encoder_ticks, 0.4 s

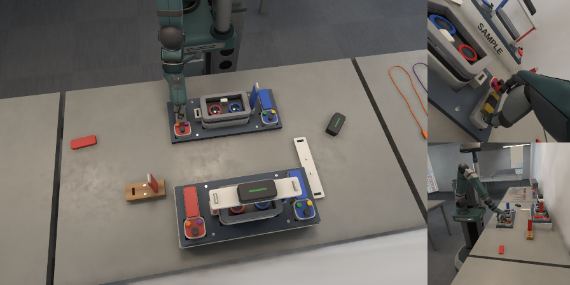R joints -78 12 138 -12 -12, 145 435 53, 15 6 -99, 4 100 7, 31, tips 15 13 124, 16 74 125, 7 44 64. Torso joints 487. Base. Camera 139 894 826, -10 -38 -92, -98 20 3
1161,2188,3622,1910,1906,31,15,13,124,16,74,125,7,44,64,487,0,0,2048

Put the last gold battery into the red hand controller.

1162,2186,3612,1944,1899,16,17,21,124,16,67,124,7,45,64,487,0,0,2048
